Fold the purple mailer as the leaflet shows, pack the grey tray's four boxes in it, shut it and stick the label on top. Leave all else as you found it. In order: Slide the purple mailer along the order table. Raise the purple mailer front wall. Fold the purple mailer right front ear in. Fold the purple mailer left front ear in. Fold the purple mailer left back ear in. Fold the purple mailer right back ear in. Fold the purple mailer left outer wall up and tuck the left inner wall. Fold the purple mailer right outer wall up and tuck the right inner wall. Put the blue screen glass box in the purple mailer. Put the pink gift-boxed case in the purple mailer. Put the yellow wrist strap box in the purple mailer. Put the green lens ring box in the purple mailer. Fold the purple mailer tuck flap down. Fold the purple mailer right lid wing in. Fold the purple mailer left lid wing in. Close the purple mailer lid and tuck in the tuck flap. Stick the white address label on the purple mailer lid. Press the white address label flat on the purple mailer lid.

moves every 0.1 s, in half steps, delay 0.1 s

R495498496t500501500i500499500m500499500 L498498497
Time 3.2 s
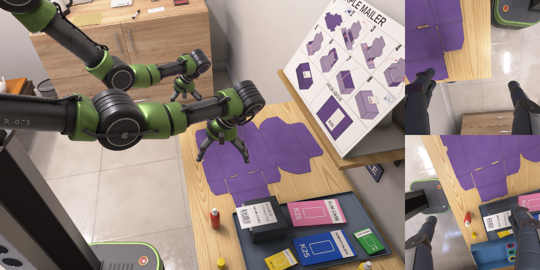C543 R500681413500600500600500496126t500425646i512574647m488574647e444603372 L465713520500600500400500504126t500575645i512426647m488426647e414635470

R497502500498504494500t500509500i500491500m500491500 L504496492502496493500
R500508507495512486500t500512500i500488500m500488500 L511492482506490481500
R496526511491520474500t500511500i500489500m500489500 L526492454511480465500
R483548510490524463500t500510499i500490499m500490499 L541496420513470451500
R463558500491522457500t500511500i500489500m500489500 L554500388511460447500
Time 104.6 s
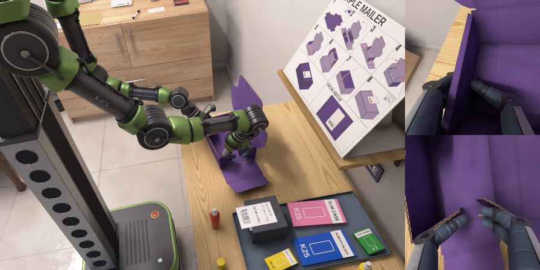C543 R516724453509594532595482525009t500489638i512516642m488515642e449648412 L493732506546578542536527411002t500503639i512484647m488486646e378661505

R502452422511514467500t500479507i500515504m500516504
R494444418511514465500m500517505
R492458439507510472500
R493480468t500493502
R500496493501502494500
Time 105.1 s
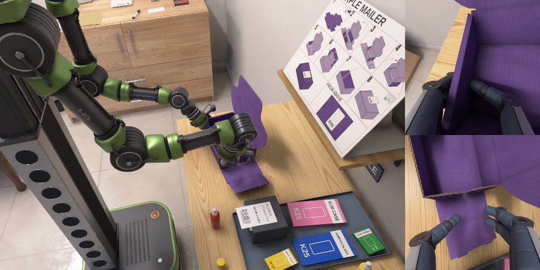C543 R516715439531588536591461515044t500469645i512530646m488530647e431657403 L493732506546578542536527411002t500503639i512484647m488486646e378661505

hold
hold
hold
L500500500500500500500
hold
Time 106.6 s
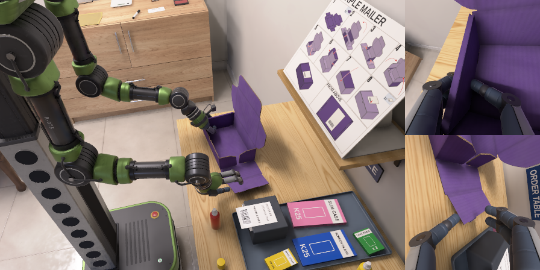C543 R507723415573557538560420504045t500468646i512531646m488530647e393660396 L493732506547578542536527411002t500504639i512484647m488486646e378661505

hold
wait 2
R500500503
hold
hold
R501500504
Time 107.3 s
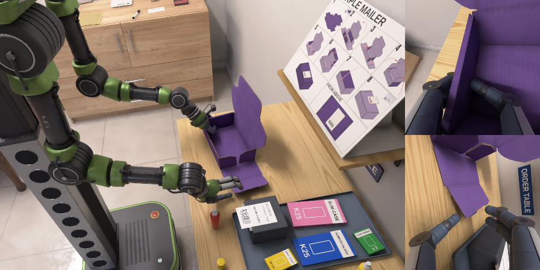C543 R508725414577553537555417504045t500468646i512531646m488530647e391660397 L493732506546578542536527411002t500504639i512484647m488486646e378661505

R502500506
hold
hold
hold
R513506508500502500500
R525510514500504500500
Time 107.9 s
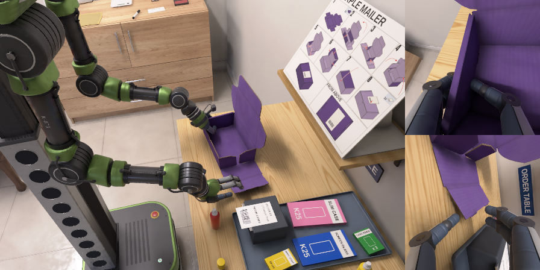C543 R508726414577553536555417504045t500468646i512531646m488530647e392660397 L493732506546578542536527411002t500504639i512484647m488486646e378661505

R537510517
R543502518502504503500t500501500
R536484516512504513500t500504499i500498500m500497499
R527468513522506523500t500508498i500494499m500494499
R513462511530514530500t500513496i500490498m500490498
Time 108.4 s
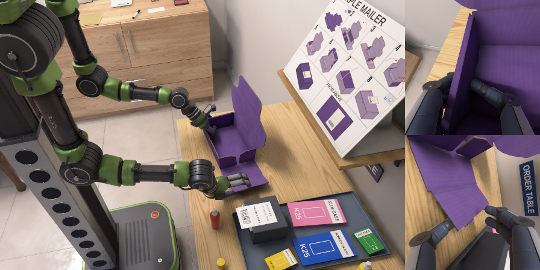C543 R516725418575555537561420497040t500471645i512529646m488528646e401661396 L493732506546578542536527411002t500504639i512484647m488486646e378661505

R506464511531520532500t500512497m500491498
R501466512529524533500t500509498i500493499m500492499
R499468513529524533500t500492503i500504502m500505502
R497470517532528536500t500488504i500506502
R496474518533532538500t500487504
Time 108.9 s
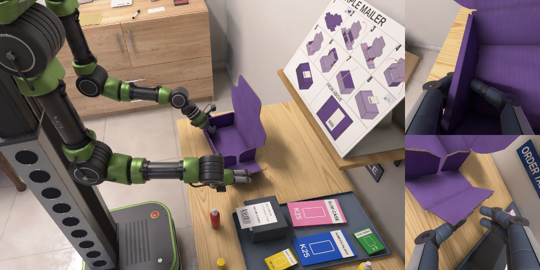C543 R516717420566564538575442469032t500475645i512524646m488524646e407661396 L493732506547578542536526410002t500504639i512484647m488486646e378661505

R494478522532534541500t500491502
R494478522532534541500t500494501i500502500m500502500
R493482525532532541500
R493484528531532539500t500498500i500502500m500502500
R493488528530530537500t500499499
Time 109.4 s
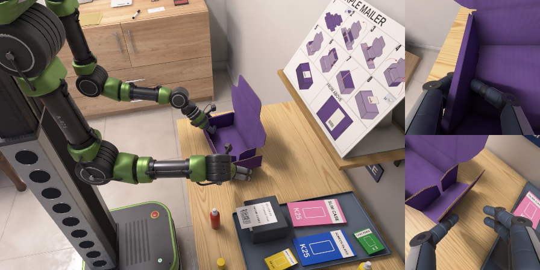C543 R514713424555573540576476439045t500466647i512528646m488528647e411661396 L493732506547578542536527410002t500504639i512484647m488486646e378661505

R493488530531530539500t500497499i500504500m500504500
R490494540539532546500
R488502551546534553500t500497499i500504500m500504500
R488516561547532557500
R487526564540526555500
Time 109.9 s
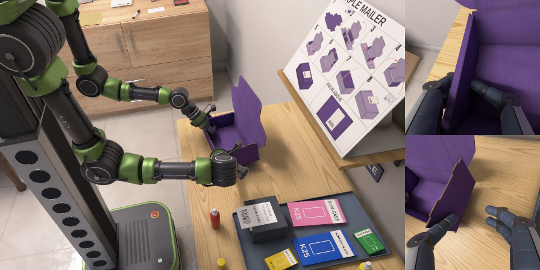C543 R512713433539577551559522422051t500464645i512532646m488532647e416660396 L493732506546578542536527411002t500504639i512484647m488486646e378661505

R487526564519522536500t500499500
R488518558495518514500t500498500i500502500m500501500
R485508553476520498500t500499500
R484500546468520491500i500501500m500501500
R488498531476516491500
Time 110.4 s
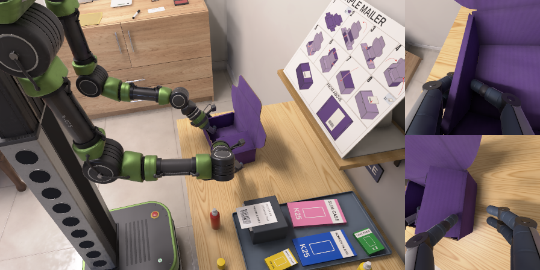C543 R509716445536582544542528414050t500467644i512534646m488533647e412661397 L493732506546578542536527411002t500504639i512484647m488486646e378661505

Rt500496501
R499502506t500496502
hold
hold
Rt500497501
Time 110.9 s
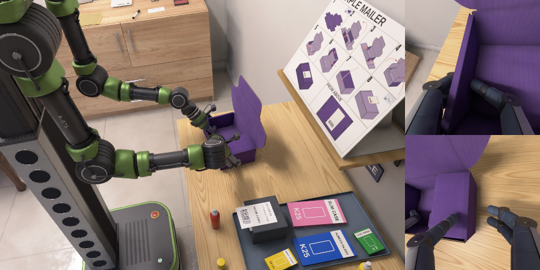C543 R508716446539584538539523411052t500464646i512534646m488533647e409661397 L493732506546578542536527411002t500504639i512484647m488486646e378661505

R501502504
R496498518490502497500
R493492535482508496500t500498500
R487496547477512492500
R487504547477512492500t500499500
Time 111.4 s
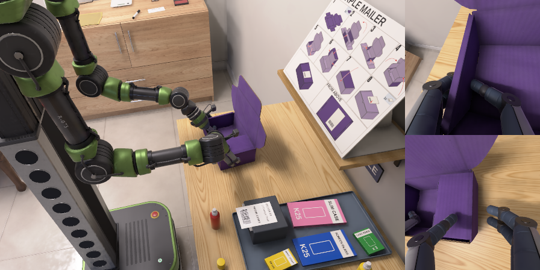C543 R507715451542585530536515408053t500463646i512534646m488533647e407661397 L493732506546578542536527411002t500504639i512484647m488486646e378661505

R488522534480512493500
R493534518481510494500
R500546503482510493500t500500499
R506548495487508492500t500503499i500497500m500496500
R510550493502506496500t500505500i500495500m500495500
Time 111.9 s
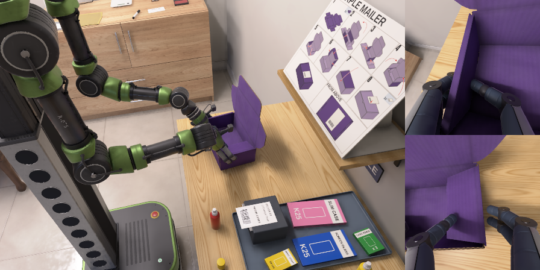C543 R506722454548586515529501404053t500463645i512533646m488533647e405661397 L493732506546578542536527411002t500504639i512484647m488486646e378661505

R513550491520502500500t500508500m500495500
R511538492521500502500t500499500i500495500m500495500
R510522493i500492500m500495500
R505508494t500496500i500495500m500495500
Ri500495500m500495500
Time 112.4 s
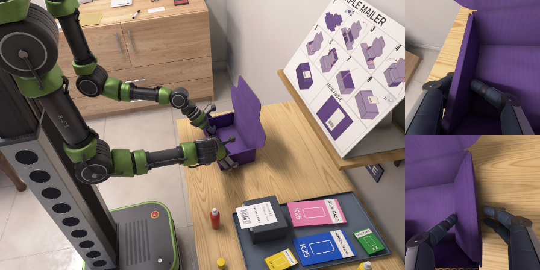C543 R508729452548584523528510405044t500463645i512525647m488525647e407661398 L493732506546578542536527411002t500504639i512484647m488486646e378661505

R500500497500500500500i500495500m500495500
Rt500507499i500496499m500496499
Rt500515497i500492497m500492497
Rt500524494i500487495m500486495
Rt500527492i500484494m500484494
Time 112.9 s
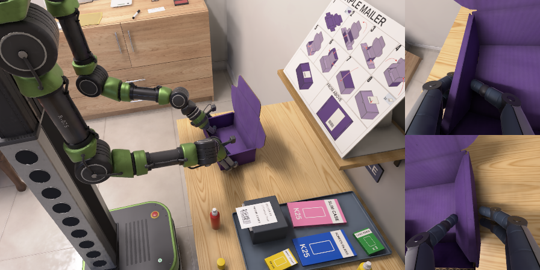C543 R508729452548584523528510405027t500472644i512516644m488516645e407661398 L493732506546578542536527411002t500504639i512484647m488486646e378661505

R501500502t500520493m500487495
R501500502504500502500t500518494i500483494m500481493
R502500496512500503500i500483494m500481493
R502500493522500506500i500483494m500481493
R502500493529500509500t500518493
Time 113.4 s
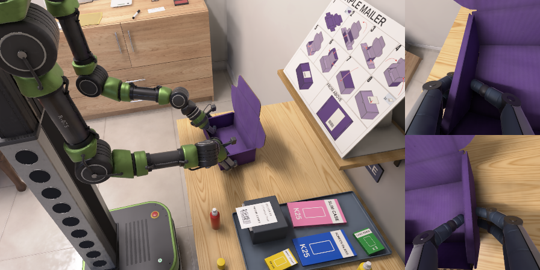C543 R508729451547584528528516405016t500478643i512511643m488512644e407661398 L493732506546578542536527411002t500504639i512484647m488486646e378661505

R504500495532500509500t500521492m500482493
R504500495534500510500i500487495
R504500495533500508500
R502500496529500509500t500520492i500487496m500481493 L494520505
R500498500522500506500i500488496m500481492
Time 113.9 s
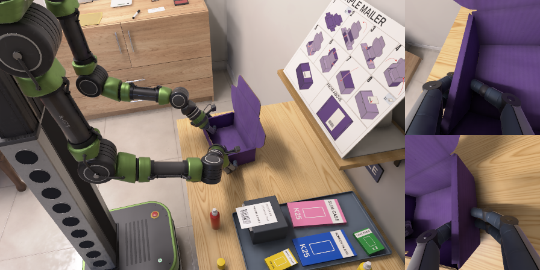C543 R509729450541578547526539412006t500484642i512505642m488510644e411661397 L493732506546578542536527411002t500504639i512484647m488486646e378661505

Rm500480492
Rt500518491i500490495
Rt500519491
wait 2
R499502508488500497500
R497506510471500491500
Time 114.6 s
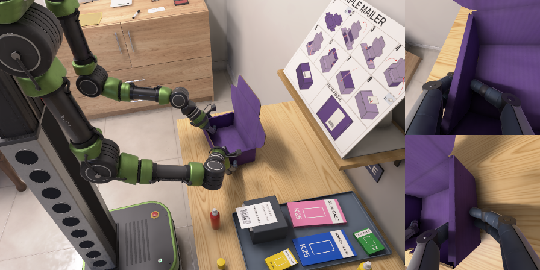C543 R509729450540577550526543414007t500483643i512504643m488510644e412661397 L493732506546578542536527411002t500504639i512484647m488486646e378661505

R498508511456500488500
R496512511449500485500
R496518511447500485500
R496524511444500484500
R496528511444500484500t500516493i500488495m500484492
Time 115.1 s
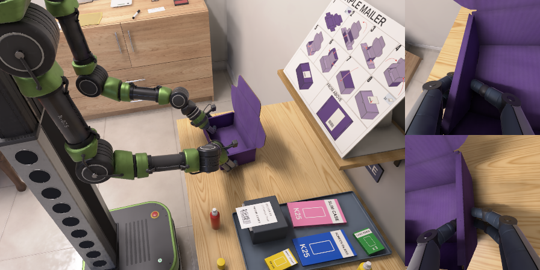C543 R509730450549584523529509405004t500485642i512505643m488507644e408661398 L493732506546578542536527411002t500504639i512484647m488486646e378661505

R496530508445500486500t500516493m500486494
R496528505461500491500
hold
R498526501
hold
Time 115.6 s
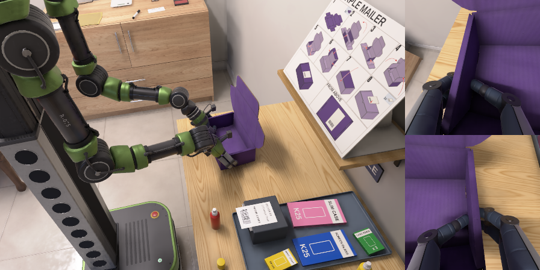C543 R509730451557582499528480406003t500488640i512509645m488507644e408661399 L493732506546578542536527411002t500504639i512484647m488486646e378661505

hold
L504502502500500500500
hold
hold
hold
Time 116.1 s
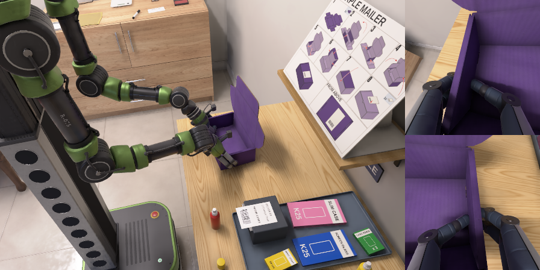C543 R509731451557582499528479406003t500489639i512510645m488508644e408661399 L493731506546578542537527411002t500504639i512484647m488486646e378661505

L503502500500500500500
hold
hold
hold
L503502500500500500500
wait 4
Lt500492496i500513495m500512495
Lt500499500i500501500m500501500
Lt500501500i500499500m500499500
Lt500503500i500498500m500498500
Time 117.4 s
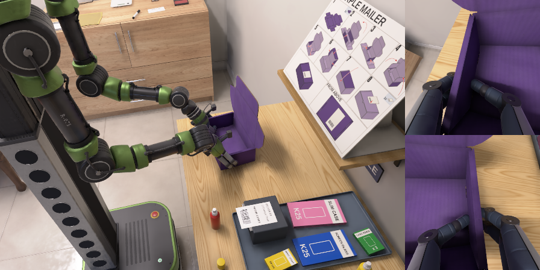C543 R509731451557582499528479406003t500489639i512510645m488508644e408661399 L493731506546578542537526411005t500505640i512482648m488484647e378661505

Lt500504500i500497499m500497499
hold
Lt500503501m500498500
hold
L494484499501502502500i500499500
L482450499t500501500
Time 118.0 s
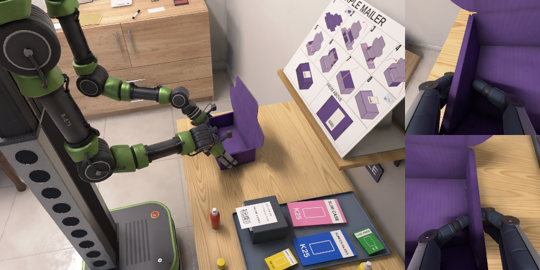C543 R509731451557582499528479406003t500489639i512510645m488508644e408661399 L493731506546578542537526411012t500510640i512480647m488481646e378661505

R498518497 L473414497
R498506497 L469386495t500504502
R502500489498502501500 L476386501509510498500t500507504
R507500472498504501500 L487410512526530498500t500508504i500501500
R516502448498510501500 L493436525542548496500t500507503m500499500
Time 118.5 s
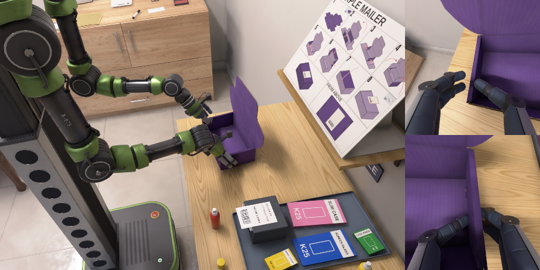C543 R509730451556583498527479406003t500488640i512509645m488507645e407661398 L488712506548577542533529410018t500515643i512479647m488481646e369660505

R526502424498514501500 L495452531552558496500
R530502413499516498500 L497456532555560494500t500503501
R528502420499514498500 L497458532555562494500
R521502440499512498500 L498458534556562496500t500502500
R511502465 L498456534555560497500t500501500
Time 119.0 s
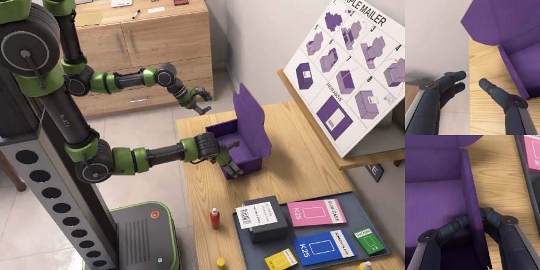C543 R515730436555583493519480404003t500488640i512508645m488508645e407661398 L488701513569558543497562421023t500520645i512480647m488480646e363659505

L499454536556560499500
L500454534556560499500
L499454533558560497500t500501500i500499500m500499500
L499452533558560497500
L499452533557560500500
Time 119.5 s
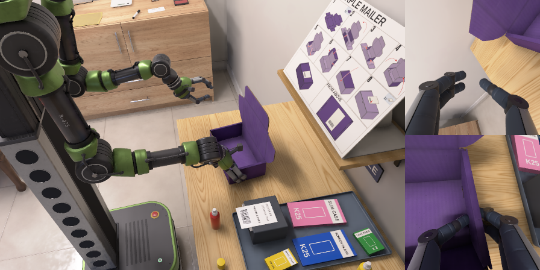C543 R516730433555583492516479404003t500488640i512508645m488508645e407661398 L488690520587541528470588462025t500522645i512480647m488480646e359659502

L499450533557558500500
L499450533557558500500
L499450533559558499500
Rm500484491 L499450533560558501500
L499450533560558501500
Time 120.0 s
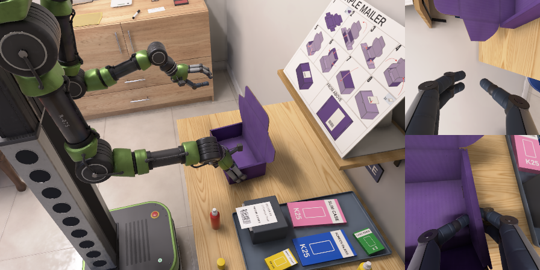C543 R516730433555583492516479404003t500488640i512508645m488508645e407661398 L489679527594534503466592517026t500522645i512479647m488479646e361659499

L500448530560558503500
L500448530560558503500
L500446530561556502500
L500448530561556502500
L500448530561556502500
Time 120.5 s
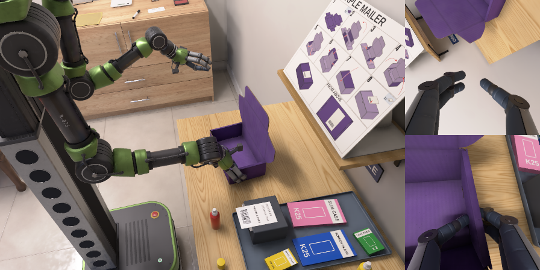C543 R516730433555583492516479404003t500488640i512508645m488508645e407661398 L489668534589540479483572567026t500522645i512479647m488479646e369660499

L500448530561556502500
L500448530561556502500
L500446530561556502500
L500448527561554502500
L499448526561554502500
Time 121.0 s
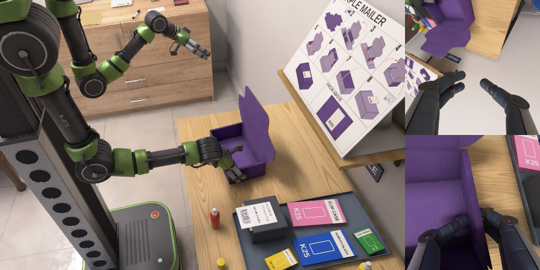C543 R516730433556583492516479404003t500488640i512508645m488508645e407661398 L489657540576555466517535592026t500522645i512479647m488479646e380661504

L498452524558550502500
L500460520548542502500
L498472514534530502500
L499486506518516501500
L498494501
